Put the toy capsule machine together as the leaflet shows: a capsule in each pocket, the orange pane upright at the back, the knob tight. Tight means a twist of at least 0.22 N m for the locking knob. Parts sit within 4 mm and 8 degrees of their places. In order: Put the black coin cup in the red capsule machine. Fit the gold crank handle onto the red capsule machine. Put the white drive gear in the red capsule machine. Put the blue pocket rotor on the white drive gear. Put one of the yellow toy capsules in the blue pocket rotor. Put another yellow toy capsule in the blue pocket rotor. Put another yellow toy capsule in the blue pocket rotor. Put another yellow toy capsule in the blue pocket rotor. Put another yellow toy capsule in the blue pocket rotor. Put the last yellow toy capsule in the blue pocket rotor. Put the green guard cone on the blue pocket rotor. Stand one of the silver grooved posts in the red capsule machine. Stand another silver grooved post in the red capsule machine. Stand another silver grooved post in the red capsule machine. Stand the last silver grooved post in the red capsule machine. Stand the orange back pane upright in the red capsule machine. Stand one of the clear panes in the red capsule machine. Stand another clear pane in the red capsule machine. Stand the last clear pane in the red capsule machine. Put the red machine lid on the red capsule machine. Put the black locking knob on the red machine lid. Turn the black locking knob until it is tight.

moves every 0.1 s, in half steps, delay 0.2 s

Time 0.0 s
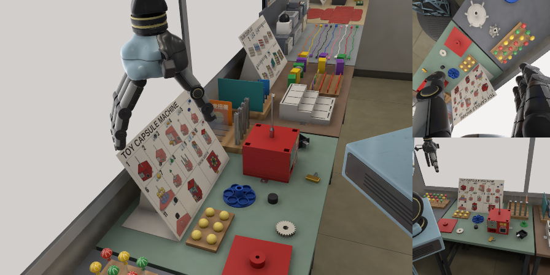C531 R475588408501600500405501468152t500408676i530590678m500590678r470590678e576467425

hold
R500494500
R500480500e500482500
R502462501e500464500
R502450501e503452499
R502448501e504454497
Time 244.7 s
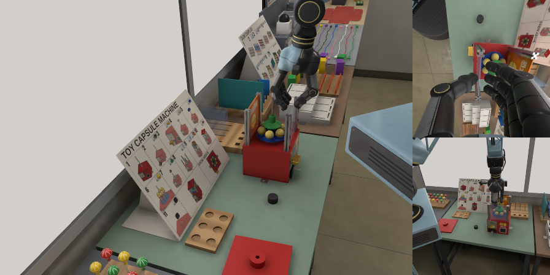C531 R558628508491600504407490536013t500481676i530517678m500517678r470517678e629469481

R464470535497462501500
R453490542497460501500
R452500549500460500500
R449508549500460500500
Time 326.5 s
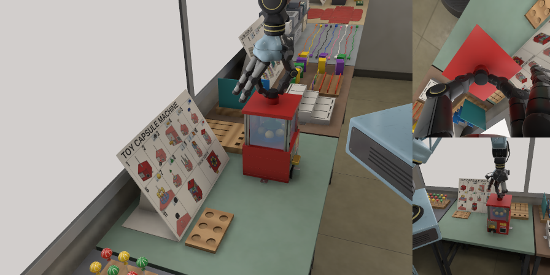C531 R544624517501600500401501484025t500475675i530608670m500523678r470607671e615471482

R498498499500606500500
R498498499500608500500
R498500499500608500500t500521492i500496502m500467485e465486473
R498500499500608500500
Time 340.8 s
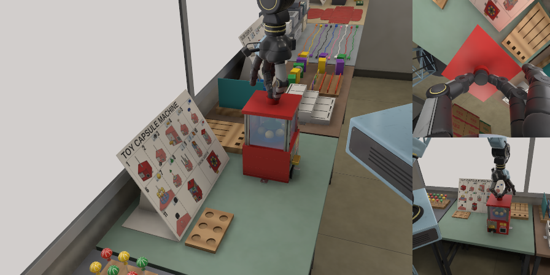C531 R545625517500600499483501599025t500474675i530595676m500523677r470595676e597465469

R497500501500610500500e462496474
R497500501500610500500
R497500501500610500500
R497500501501610498500
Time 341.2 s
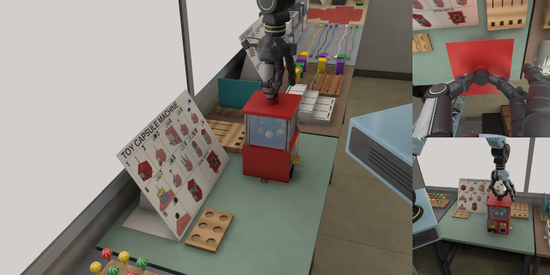C531 R545625517500600499557501582025t500474675i530594676m500523677r470594676e589464463

R497500501501610498500
R501498498498610499500t500521492m500466485e460502473
R501498494498612499500
R500498496500474500500
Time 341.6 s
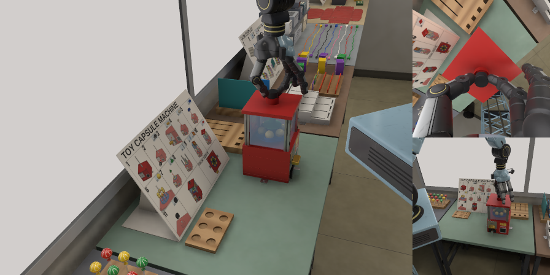C531 R544625518500600499598501518024t500476675i530594676m500523678r470594676e580464458

hold
hold
hold
R500500484
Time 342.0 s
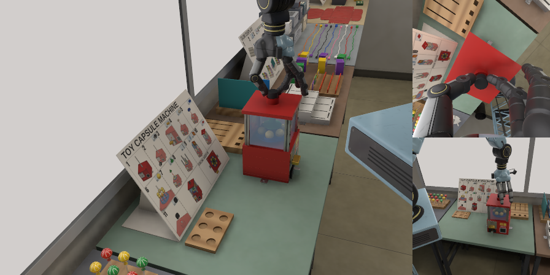C531 R544625519499600500599501517021t500477674i530594676m500521678r470594676e579464457

R502500480t500520492m500466483
R502498471498498499500t500521491m500464481
R502498464
R503498463497502498500
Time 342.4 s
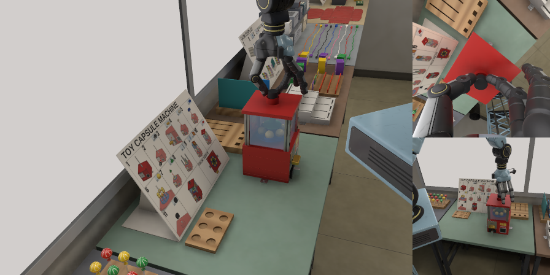C531 R544625519500600500598500518020t500477674i530594676m500520678r470594676e579464457

R503498465494506499500
R504498468494514499500
R502498467496520500500
R502500467496524500500
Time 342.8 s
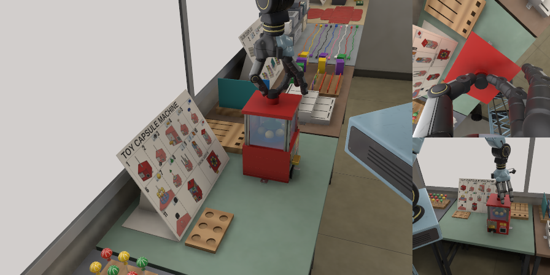C531 R544625519500600501599500514020t500477674i530594676m500521678r470594676e578464456

R502500467496526500500
R501500466496528500500
R500500468496528500500
R497500469496530500500
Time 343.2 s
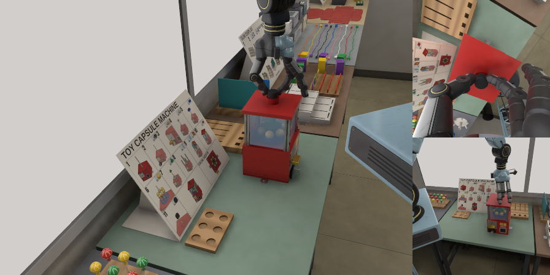C531 R544625519500600501600500496020t500477675i530594676m500521678r470594676e577464455

R498498471497528498500
R496498470497528498500
R496500470497524498500
hold
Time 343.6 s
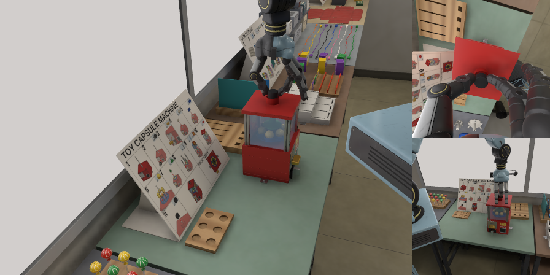C531 R545625518500600501597500476022t500476675i530594676m500521678r470594676e575464453

R493500471496506500500
hold
hold
R500498496500500500500
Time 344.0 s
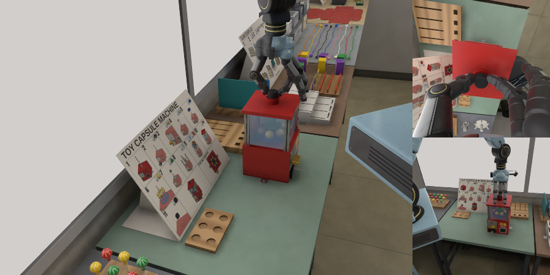C531 R545625518500600501595500469022t500476675i530594676m500521678r470594676e573464452

hold
hold
hold
hold
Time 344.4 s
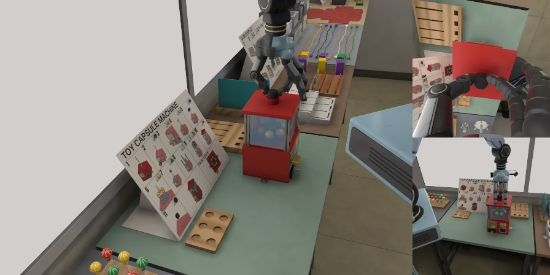C531 R545625519500600502595501470020t500477675i530594676m500520678r470594676e573464452

R501498498500500500500 B500500500
hold
hold
hold
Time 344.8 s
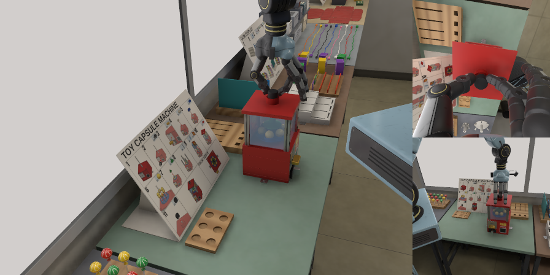C531 R545625519500600502595501469020t500477675i530594676m500520678r470594676e573464452

R500500500500500500500
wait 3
Rt500516494m500472487
Rt500506498m500490496
Rt500499500m500501500
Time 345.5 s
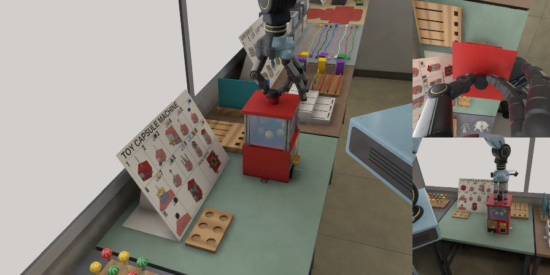C531 R545625519500600502595500469020t500477674i530594676m500520678r470594676e573465453

hold
Rt500499500
Rt500499500m500500499
Rt500497500m500502500
Rt500492500i500510495m500509500r500510495
Rt500488501i500517491m500512500r500519489
Rt500491501i500517491m500509500r500520489
Rt500496501i500516490m500504500r500519487
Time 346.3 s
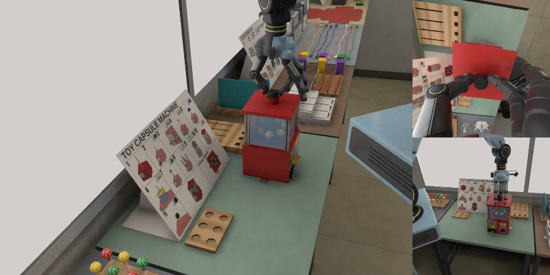C531 R545625519500600502595501469029t500473675i530596676m500525678r470596676e573465453

Ri500514489r500512491
Ri500511491r500509493
Ri500508494
Rr500503497
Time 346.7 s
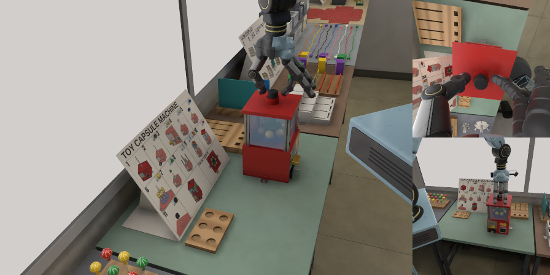C531 R545625519500600502595501469045t500465676i530617664m500533678r470619662e573465453

hold
hold
R491472474491504500500
R486444451488508500500
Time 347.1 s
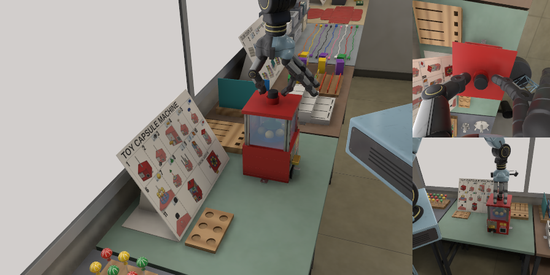C531 R545625519500600502595501469045t500465676i530624657m500533678r470624658e573465453

R497420457
R515416474
R530418487
R536426488
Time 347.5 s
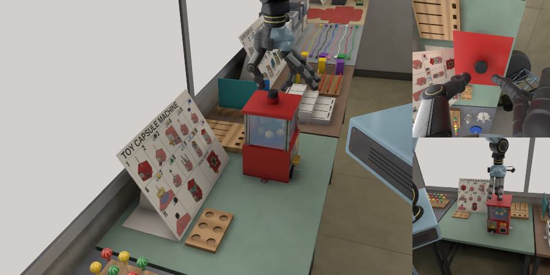C531 R544615512500600497594499466045t500465676i530624657m500533678r470624657e577459446

R535438487498500499500
R528454491
R516476495
R506492497
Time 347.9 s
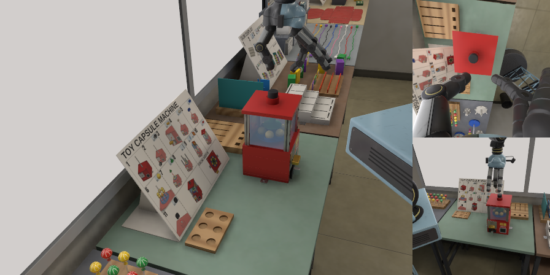C531 R550600509500600497594499466045t500465676i530624657m500533678r470624657e587452436

R500498500498500499500
hold
hold
hold
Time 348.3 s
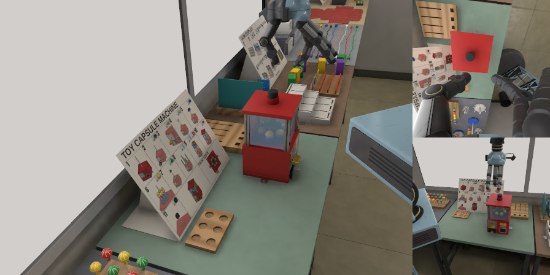C531 R552597509500600496594499466045t500465676i530624657m500533678r470624657e589450434

hold
hold
hold
hold
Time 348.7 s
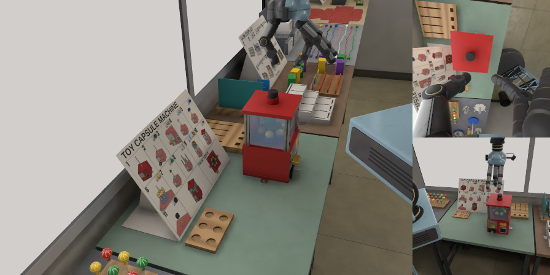C531 R552597509500600496594499466045t500465676i530624657m500533678r470624657e589450435

hold
hold
hold
hold
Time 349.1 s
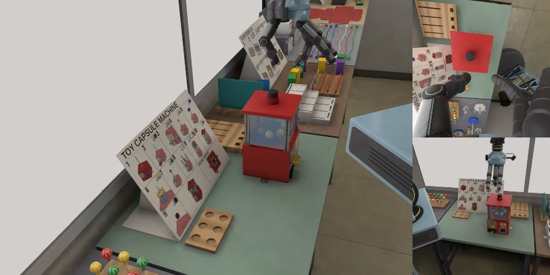C531 R552597509500600496594499466045t500465676i530624657m500533678r470624657e589450435

done
